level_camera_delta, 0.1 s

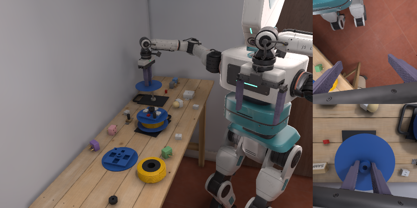R -93 655 1522, 0 100 0, -48 0 -87, 31. L 315 470 773, 0 100 0, 65 0 -76, 128. Base. Camera 794, -3 47 88, 100 7 0

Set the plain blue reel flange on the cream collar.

R518503515500500500469 L501500500 B500500500
